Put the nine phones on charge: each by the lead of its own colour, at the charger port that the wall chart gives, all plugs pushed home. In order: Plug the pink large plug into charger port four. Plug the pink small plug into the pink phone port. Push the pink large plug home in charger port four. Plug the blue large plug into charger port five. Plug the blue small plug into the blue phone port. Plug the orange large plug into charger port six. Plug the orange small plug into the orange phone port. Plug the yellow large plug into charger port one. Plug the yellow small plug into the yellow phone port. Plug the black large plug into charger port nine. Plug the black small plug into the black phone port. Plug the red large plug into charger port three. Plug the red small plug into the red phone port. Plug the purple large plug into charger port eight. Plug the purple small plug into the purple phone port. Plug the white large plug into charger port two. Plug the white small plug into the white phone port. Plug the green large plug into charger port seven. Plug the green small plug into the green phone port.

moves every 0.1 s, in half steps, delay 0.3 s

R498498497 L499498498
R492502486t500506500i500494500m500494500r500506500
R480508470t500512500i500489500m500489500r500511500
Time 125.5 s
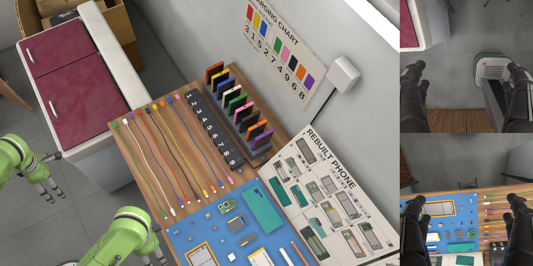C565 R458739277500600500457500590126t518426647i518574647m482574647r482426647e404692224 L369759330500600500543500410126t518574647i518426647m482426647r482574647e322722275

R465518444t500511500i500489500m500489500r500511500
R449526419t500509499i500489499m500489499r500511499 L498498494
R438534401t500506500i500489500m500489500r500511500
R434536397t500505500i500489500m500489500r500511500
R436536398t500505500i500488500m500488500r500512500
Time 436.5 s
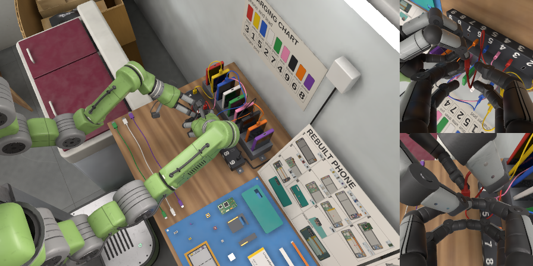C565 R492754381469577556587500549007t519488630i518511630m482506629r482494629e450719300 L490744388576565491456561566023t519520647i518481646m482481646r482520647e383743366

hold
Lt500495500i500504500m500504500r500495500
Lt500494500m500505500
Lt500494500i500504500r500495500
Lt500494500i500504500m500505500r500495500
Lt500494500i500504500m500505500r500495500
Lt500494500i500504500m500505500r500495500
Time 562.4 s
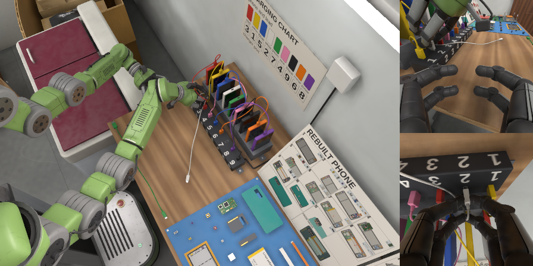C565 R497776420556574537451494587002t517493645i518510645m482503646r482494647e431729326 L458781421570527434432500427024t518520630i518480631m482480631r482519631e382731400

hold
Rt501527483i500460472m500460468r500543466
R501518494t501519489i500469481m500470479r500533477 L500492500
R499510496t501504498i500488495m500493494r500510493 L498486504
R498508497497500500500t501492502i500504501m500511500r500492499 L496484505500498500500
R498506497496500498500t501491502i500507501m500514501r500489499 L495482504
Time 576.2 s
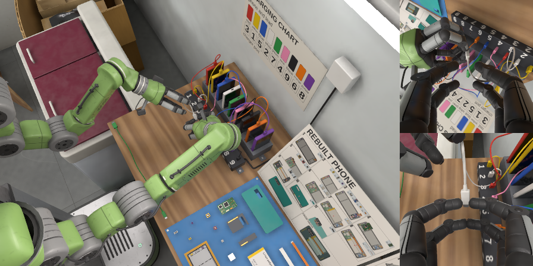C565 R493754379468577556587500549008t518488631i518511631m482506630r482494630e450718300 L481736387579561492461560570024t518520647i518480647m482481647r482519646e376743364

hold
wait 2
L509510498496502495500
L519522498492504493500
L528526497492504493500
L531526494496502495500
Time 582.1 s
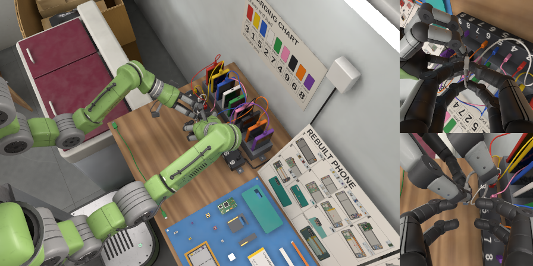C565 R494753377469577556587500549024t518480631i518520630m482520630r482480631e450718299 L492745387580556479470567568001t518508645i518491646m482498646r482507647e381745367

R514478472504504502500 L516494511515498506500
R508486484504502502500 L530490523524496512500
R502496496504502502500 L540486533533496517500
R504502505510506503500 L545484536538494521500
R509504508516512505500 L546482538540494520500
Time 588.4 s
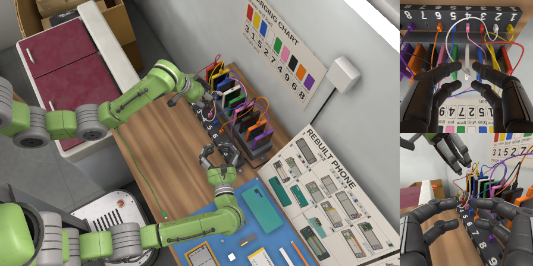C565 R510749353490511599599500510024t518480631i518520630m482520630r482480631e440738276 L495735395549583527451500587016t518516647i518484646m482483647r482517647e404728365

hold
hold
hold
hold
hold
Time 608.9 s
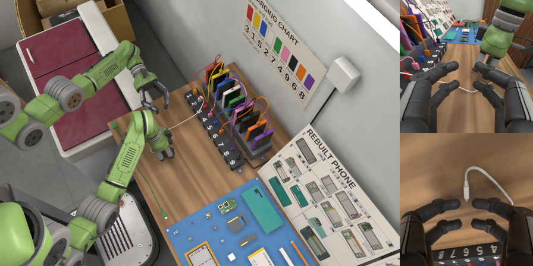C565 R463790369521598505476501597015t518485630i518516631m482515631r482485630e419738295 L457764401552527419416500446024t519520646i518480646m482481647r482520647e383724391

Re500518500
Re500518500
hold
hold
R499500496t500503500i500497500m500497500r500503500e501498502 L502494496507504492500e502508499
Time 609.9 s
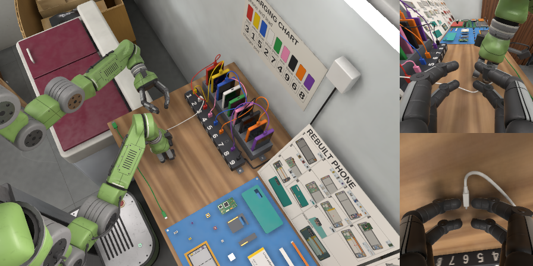C565 R463792368522597505476500597009t518488631i518513631m482512631r482487631e419741295 L458763401551528418414510450024t519520646i518480646m482481647r482520647e384725391

Rt500499499m500498499 L514476492533524457500
Rt500502498i500496497m500497497r500503497 L514476492535524456500
Rt500506497i500493496m500494495r500506495 L514474492533522455500
R499498498t500507497i500490495m500492494r500508494 L514474492532522456500
R499490498 L514476492533524457500
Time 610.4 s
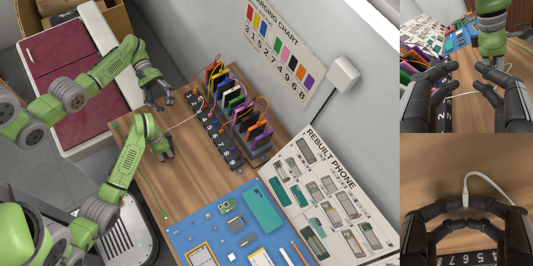C565 R463792368522597505476500597006t518488630i518510631m482507631r482493631e419741295 L462758400545534418419553477024t519520646i518480646m482481647r482520647e387725391

R500478497m500492496 L514476492533524457500
R502466499501502502500 L514476492532522456500
R504458499502504503500 L513476490532524456500
R516456505505510514500 L511474492533524457500
R528458511508518524500 L511474492532524456500
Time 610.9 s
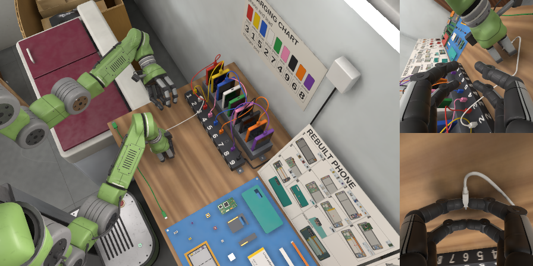C565 R463790368522597505476500597003t518490630i518509630m482506629r482494629e419740295 L466752398543541419446583514024t519520646i518480646m482481647r482520647e389726390

R541460514510524533500 L510476490532526456500
R548464517511528537500 L509478488532526456500
R550464517513532540500 L509476488532526456500
R548466517513532540500 L506476488532528456500
R548466517513530540500 L505474486531528454500
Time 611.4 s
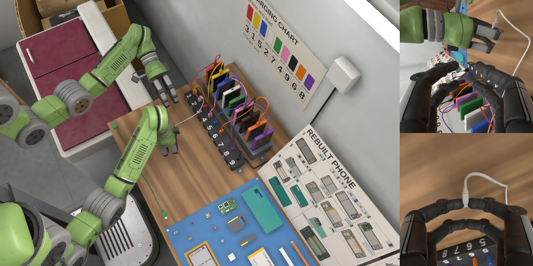C565 R471778372500599510495490599003t518490630i518509630m482505629r482494629e429731302 L469745396543547423495586550024t519520646i518480646m482481647r482520647e390727389

R549466515515530539500 L506476485531528454500
R548466514515532539500 L508476487531528454500
R542466513513532540500 L508476487531528454500
R536466508513532540500 L508476487528528454500
R528466504513532538500 L508476487528526454500
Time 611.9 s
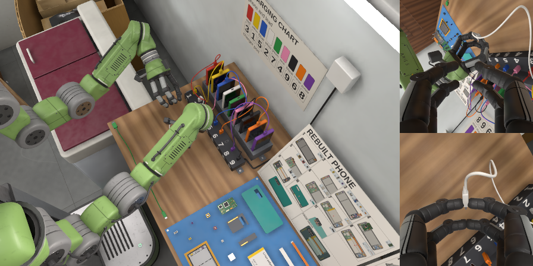C565 R482770377472593524525483595003t518490630i518509630m482505629r482494629e447718307 L471740394544551426538564567024t519520646i518480646m482481647r482520647e391729387

R520466500513530538500e536488485 L508478487529526455500e503504500
R513468498515530539500 L510482483526524458500
R512468496515530539500 L512488479521522464500
R512470496513530538500 L517496480517516470500
R509476498510524530500 L534502492511498482500
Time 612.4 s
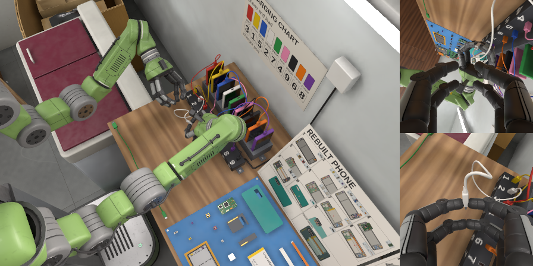C565 R490760380449571548560489579003t518490630i518509630m482505629r482494629e458712305 L474734391548551429576517563024t519520646i518480646m482481647r482520647e392731386

R504484499506516521500 L548508507504480492500
R502492499503508510500 L534506509500482497500
L511502504502492499500
L498498501
L496498498500498500500
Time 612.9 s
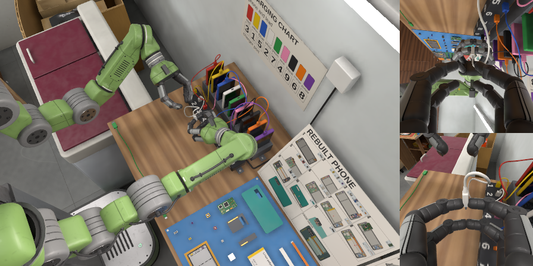C565 R492754380444555563575500566003t518490630i518509630m482505629r482494629e461711301 L484734390557550434576500565024t519520646i518480646m482481647r482520647e394735385

hold
L499498498
hold
R496498498
hold
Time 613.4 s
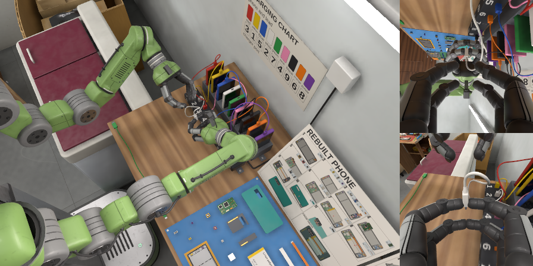C565 R492754380444555563575500566003t518490630i518509630m482505629r482494629e461711301 L483734390558550435575500566024t519520646i518480646m482481647r482520647e394735385

hold
hold
R499498498 L506506485500498503500
L516514475502496506500
L521520469502496506500
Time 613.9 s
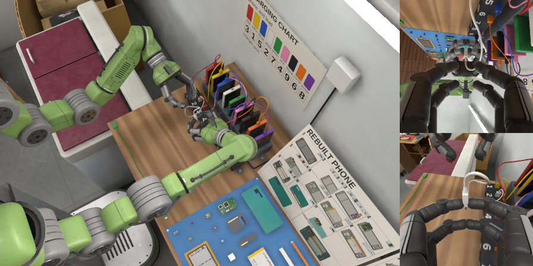C565 R492754380444555563575500566003t518490630i518509630m482505629r482494629e461711301 L484734390558550435575500566024t519520646i518480646m482481647r482520647e394735385

L523520468502496503500
L521518472501498502500
L516514478
L512512483
L508508487
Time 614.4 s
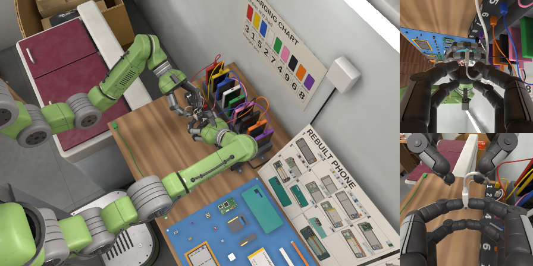C565 R492754380444555563575500566003t518490630i518509630m482505629r482494629e461711301 L490740382557553437573502568024t519520646i518480646m482481647r482520647e395737381

hold
L501502494
hold
Lt499500501i500500501
Lt499498501i500502501m500503500r500497500
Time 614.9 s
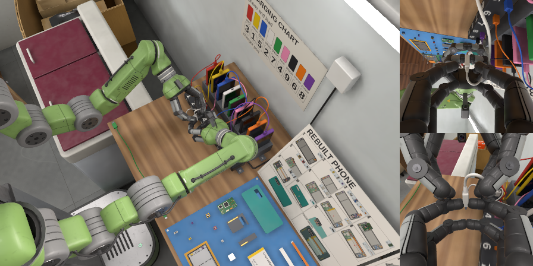C565 R492755380444554563575500566003t518490630i518509630m482505629r482494629e461711301 L491741381557553438573502568024t519520646i518480646m482481647r482520647e396737380

Lt500496501i500504501m500506500r500495500
Lt500495500i500505500r500495500
Lt500494500i500506500m500506500r500494500
Lt500493500i500507500m500506500r500494500
Lt500493500m500506500r500494500
Lt500493499i500507499m500506500r500494500
Lt500492499i500507499m500506500r500494500
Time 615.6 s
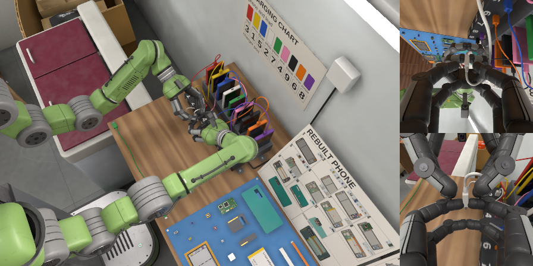C565 R492755380444554563575500566003t518490630i518509630m482505629r482494629e461711301 L491741381557553438573502568016t519515648i518483647m482488647r482513647e396737380

Lt500492499i500507499m500506500r500494500
Lt500493499i500507499m500506499r500494499
Lt500497499i500502499m500503499r500497499
Lt500486493i500519491m500519490r500481490
Lt500475485i500534479m500534477r500466477
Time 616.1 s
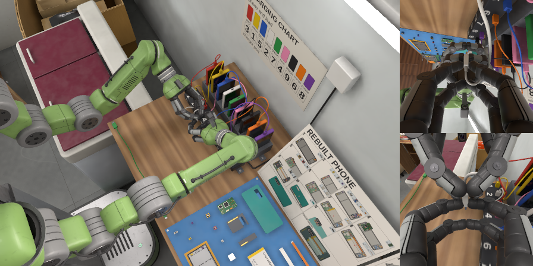C565 R492755380444554563575500566003t518490630i518509630m482505629r482494629e461711301 L491741381557553438573502569006t519510648i518488647m482494648r482507648e396737380

Lt500467477i500543468m500543464r500457465
Lt500468478i500542469m500542465r500458466
Lt500469479m500542466
Lt500470480m500541467r500459467
hold
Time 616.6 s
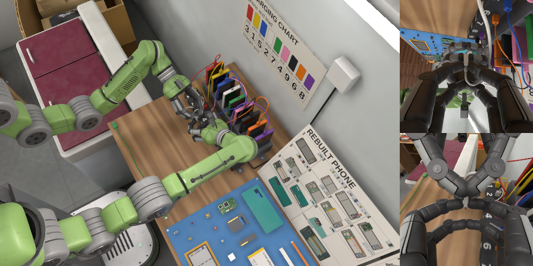C565 R492755380444555563575500566003t518490630i518509630m482505629r482494629e461711301 L492741381557553438573502569001t519507646i518490646m482496646r482505646e396737380

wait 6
R499498498
hold
R497498500
hold
R499498498
hold
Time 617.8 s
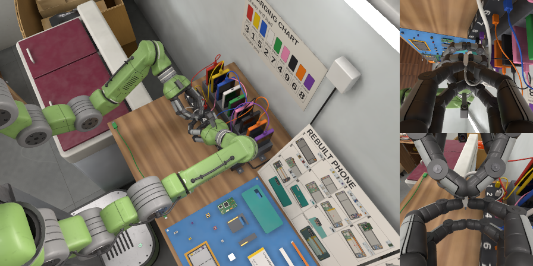C565 R492755380444554563575500566003t518490630i518509630m482505629r482494629e461711301 L492741381557553438573502569001t519507646i518490646m482496646r482505646e396737380

Lm500540467r500460467
R497498500 Lm500539467r500461467
Rm500493496r500507496
Rt500503499i500496498m500497498r500503498
Rt500499500i500499500m500501500r500499500 Lm500540467
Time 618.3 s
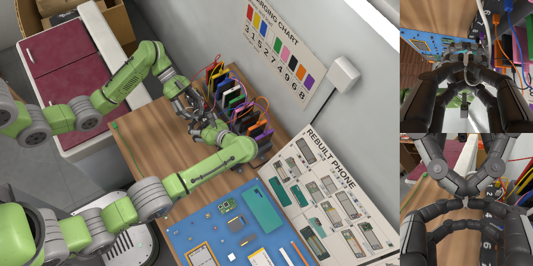C565 R492755380444555563575500566003t518490630i518509630m482505629r482494629e461711301 L492742381557553438573502569001t519507646i518490646m482496646r482505646e396737380

Ri500501500m500502500r500498500 Lr500460468
Rt500498500i500502500m500503500r500497500 Lm500539467r500461468
Rt500498500i500503500m500503500r500497500 Lm500540467r500460468
Rt500498500i500504500m500503500r500497500
Rt500492500i500510500m500511500r500490500
Rt500492500i500512501m500511501r500490501 Lt500472483i500540473m500539471r500462472
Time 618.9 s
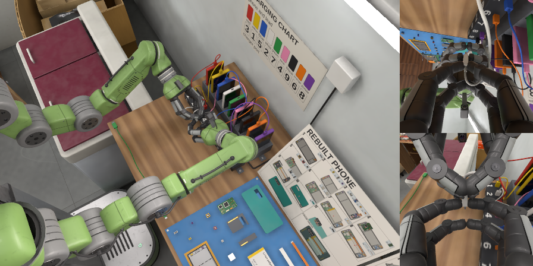C565 R492755380444555563575500566007t518487631i518510630m482508630r482491629e461711301 L492742381557553438573502568001t519507646i518490646m482496646r482505646e396737380

Rt500495500i500510500 Lt500478488i500532481m500532480r500469480
Ri500504501m500504501 Lt500484492i500524487m500524486r500477487
Rt500501500i500499500 Lt500486493i500522489m500522488r500479489
Ri500498500
hold
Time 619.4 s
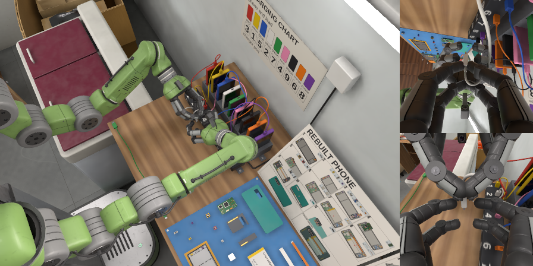C565 R492755380444555563575500566026t518479631i518522631m482520631r482480630e461711301 L492742380557553437573502568002t519507647i518490646m482495646r482505646e396738380

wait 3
R501496494
R504492489
R513488478e510504493 Le503496500
R522488463e515508486
R525490461503504500500e514516482 L501498502500496500500e504498502
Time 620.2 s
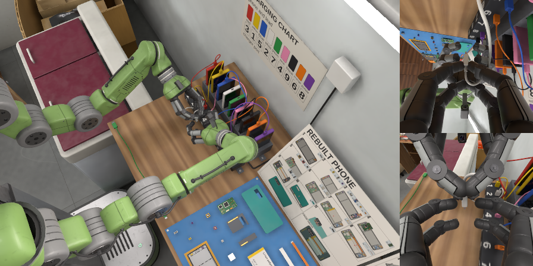C565 R493754379444555563575500566024t518480631i518520631m482520631r482480630e461711301 L492742380557553437573502568002t519508647i518490646m482495647r482505646e396738380

R524492472507510502500 L505496506501488502500e499502498
R518496487508516504500 L510494513502476506500
R510496500508516504500 L514494519502464509500
R503498508508516504500 L521492524502458509500
R503500510508516504500 L522492526503454510500t499483491i501524487m500524486r500476486
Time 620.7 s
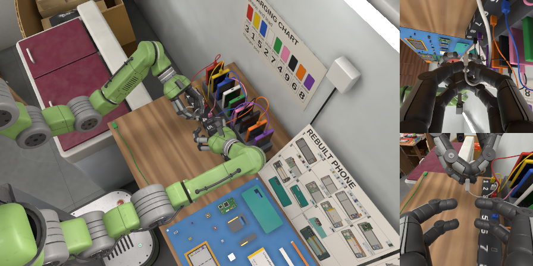C565 R500752372448551568579499561024t518480631i518520631m482520631r482480630e462715296 L493741382561555443566503575002t519508647i518490646m482495647r482505646e395738379

R503502510508516504500 L523492528503452510500t499480489i501528484m500528482r500472482
R504500509510516503500 L525492526503452510500t500477487i501532481m500532479r500468479
R504500509510516503500 L525494526503452510500t500474485i501536477m500535475r500465475
R504498509508516504500 L525492526503452510500t500472482i501539473m500539471r500461471
R503500510508516504500 L525492526504452512500t500469479i500542469m500541466r500459467
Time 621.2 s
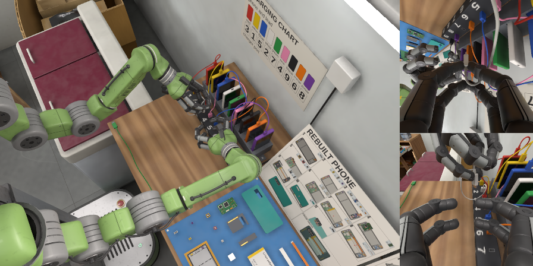C565 R501752375457544579587498549024t518480631i518520631m482520631r482480630e458721293 L500740390573562472530507595002t518507647i518490646m482495646r482505646e395738375

R503500510510516503500 L526492525504452512500t500470480
R503500510508516501500 L526492525503452510500
R503500510507516502500 L526492528503452510500m500541467
R503500510508516504500 L526494528504452512500
R503500510508516504500 L528494527504454512500
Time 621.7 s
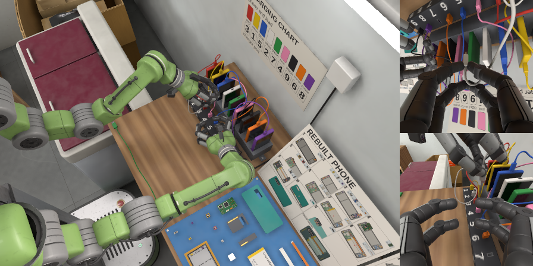C565 R503752378468537587594497535024t518480631i518520631m482520631r482480630e453725291 L507739399571570506487505599001t518507646i518490646m482496646r482505646e401735371

R501500512510516503500 L533494527503462508500
R501498512510516503500 L540496527502474506500
R502500509508516504500 L545500529501486504500
R502500506507512502500 L547502529
R499500506504510502500 L543502527
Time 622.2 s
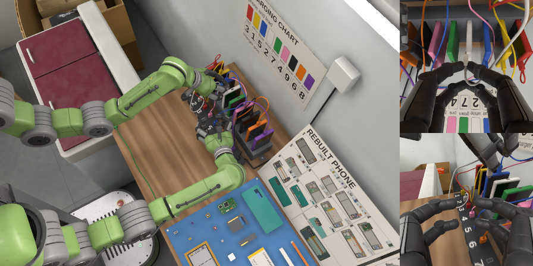C565 R505752382480530593598499521024t518480631i518520631m482520631r482480630e448730289 L516738407558576531453501588001t518507646i518490646m482496646r482505646e414726370

R499498506503508500500 L532500519
R498500504503506500500 L517502510
R498498504506506501500 L505506504
R498498504504506502500 L498506501t500475485i500536476m500535475r500465475
Lt500481490i500529484m500528483r500472483
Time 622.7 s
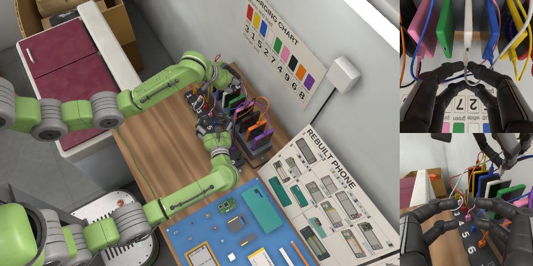C565 R506752384488526596599500512024t518480631i518520631m482520631r482480630e444732288 L527739413556576532451500587001t518507646i518490646m482496646r482505646e422719373

Lt500486493i500522489m500521488r500479488
hold
Lm500522488
hold
hold
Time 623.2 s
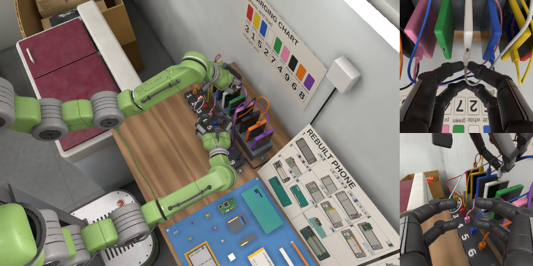C565 R506752384491524597600500510024t518480631i518520631m482520631r482480630e443733288 L527740413557576532451500587002t519508647i518490646m482495647r482505646e421719373

hold
L496498501
hold
L497498500
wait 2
L498500501500500503500
L500500503499500506500
L500502503498500504500
L498504501500500503500
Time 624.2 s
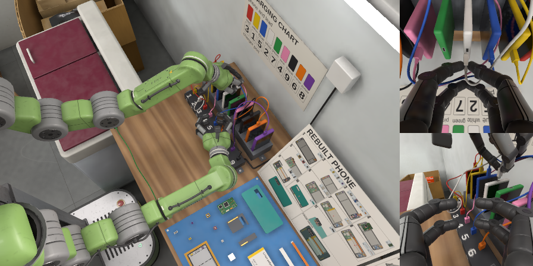C565 R506752384491524597600500510024t518480631i518520631m482520631r482480630e443733288 L527740414556576532451500587002t519508647i518490646m482495647r482505646e422719373

L497506500
L497506500t500484492r500478488
L497510500
L497514500
L497518500t500481490i500526486m500526484r500474485
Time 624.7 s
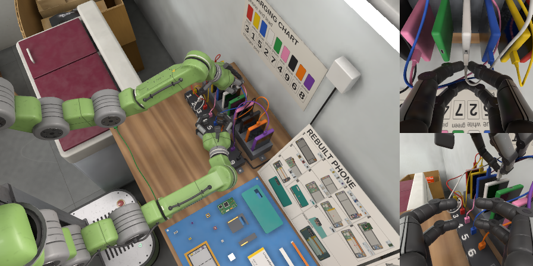C565 R506752384491524597600500510024t518480631i518520631m482520631r482480630e443733288 L527741414554578531451499587002t518508647i518490646m482495647r482505646e423718374

L497522500498500501500t500478488i500530483m500530481r500470481
R500500500 L497528500t500475485i500534479m500534476r500466477
L498530501t500473483i500537476m500537473r500463474
L498530501t501470481i500540472m500540469r500460470
Lt501469480i500542470m500542467r500459468
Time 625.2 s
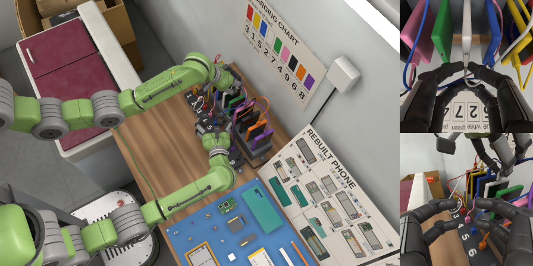C565 R506752384491524597600500510024t518480631i518520631m482520631r482480630e443733288 L527743414555578531451500587001t518507646i518490646m482495646r482505646e422719374

hold
L496522501t501470480
R500500500 L496520501i500541471m500541467
R501498492502500499500 L497512500t501478487i500532480m500531478r500469479
R501496482 L499504498t501496496i500512494m500508493r500492494
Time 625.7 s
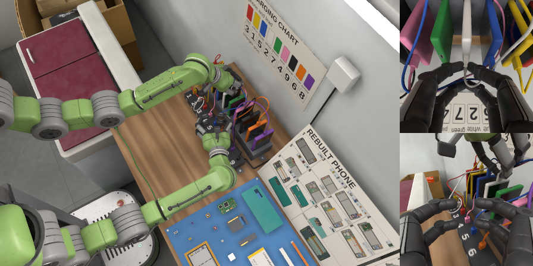C565 R506752384491524597600500510024t518480631i518520631m482520631r482480630e444733288 L527744414555578531451500587001t518507646i518490646m482496646r482505646e422719374

R500496477503500500500 L499500496t501508500i500496500m500490500r500510500
R501496474 L498498494t500509501i500493501m500488501r500511501
R501494464506500501500 L492490493t500508501i500491502
R502492453507498500500 L487480492i500494501m500494501r500506501
R503492448507498500500 L479468488t500501500i500498500
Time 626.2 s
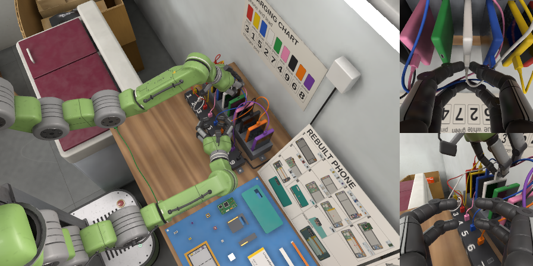C565 R507752380491523597600500509024t518480631i518520631m482520631r482480630e442734286 L527744414554578531451499587009t519513646i518488645m482490646r482510645e423718374

R503494448506500501500 L471462485499500498500
R504494449506500501500 L462464479i500501500
R504494449506498501500 L452468473t500499500
R504492449507498500500 L435476464
R503494450507500500500 L419482456
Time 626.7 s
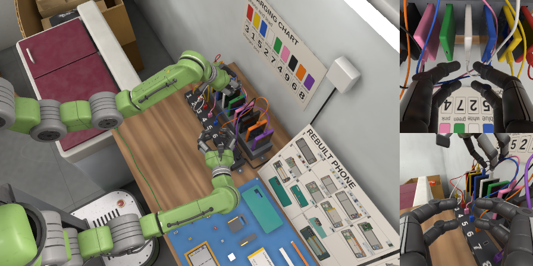C565 R508750366491517598600500510024t518480631i518520631m482520631r482480630e441735280 L521736410555578531451500587018t518517647i518483646m482484647r482516647e419720372

R503494460506500501500 L406488448
R501496472 L401492445
R499496478503498500500 L416496455
R500496480503500500500 L441496469
R502498489 L471498485
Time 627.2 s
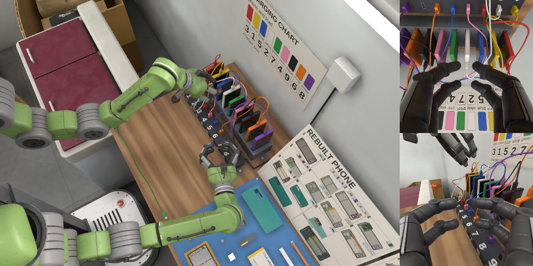C565 R510749354490512599599500510024t518480631i518520631m482520631r482480630e440736276 L498732397555577531451500587017t518516647i518483647m482484647r482516647e404729365

R500500497
L498502501
hold
hold
hold
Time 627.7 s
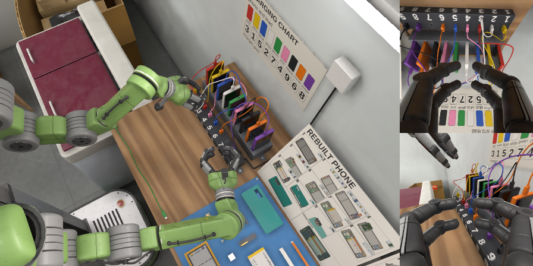C565 R510749352490511599599500510024t518480631i518520631m482520631r482480630e441736276 L493732394555578531451500587017t518516647i518483647m482484647r482516647e399731363

R496496501
hold
hold
hold
L497498500t500503501i500497501m500497501r500503501
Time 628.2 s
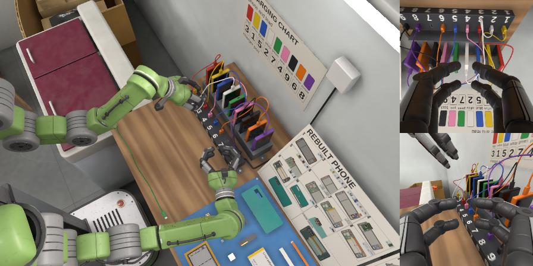C565 R510748352490511599599500510024t518480631i518520631m482520631r482480630e440736276 L492732394554578531451500587017t518516647i518483647m482484647r482516647e399731363

Lt500517504i500484504m500483504r500517504
Lt500535505i500463505m500463505r500537505
Lt500546501i500452500m500451500r500549500
Lt500539497i500457496m500457496r500542496
Lt500525495
Lt500513496
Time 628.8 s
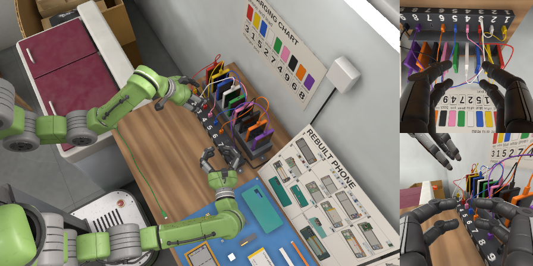C565 R510748352490511599599500510024t518480631i518520631m482520631r482480630e440736276 L492731394554578531451500587081t518549652i518452652m482452652r482548652e399730363

hold
Lt500502499r500502499
R490498497500496500500 L487502500498494501500t500488500i500505500m500505500r500495500
R481498494500490500500 L470510500496484501500t500486500i500511500m500511500r500489500
R460498487500480500500 L443522501493472500500t500488500i500511500m500511500r500489500
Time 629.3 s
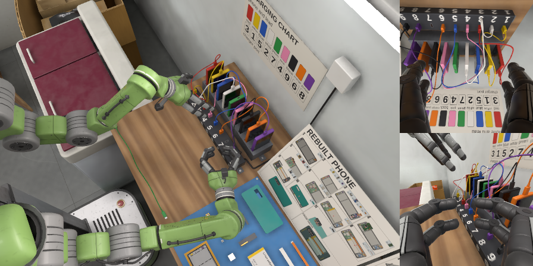C565 R510748352490511599599500510024t518480631i518520631m482520631r482480630e440736276 L492732394554578531451500587126t518575647i518426647m482426647r482573647e399730363

R436498478500468500500 L416534501490458503500t500493499i500510499m500510499r500490499
R420500473500460500500 L397542500485448504500t500494499i500510499m500510499r500490499
R414500472500456500500 L393546501484442505500t500495500i500510500m500510500r500489500
R425500477500460500500 L394550502485442506500t500495500i500511500m500511500r500488500
R444500482500470500500 L397554503485444506500t500494500i500512499m500512499r500487497
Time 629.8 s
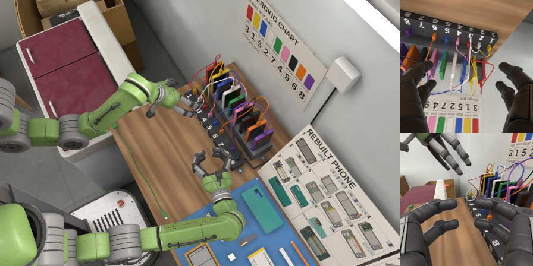C565 R497748348469511595595500531024t518480631i518520631m482520631r482480630e440735275 L476739394543582539427506569101t518558646i518442647m482442647r482558647e388734360

R466500491500482500500 L397558503485444506500t500493500i500511496m500511496r500488494
L397560503484444505500t500492500i500512490m500512490r500487488
R494498499500496500500 L397560503484444505500t500492499i500513485m500513485r500488487
L398560504485446506500t500492495i500511488m500511488r500489490
L400562503485446506500t500491492i500511493m500510493r500490495
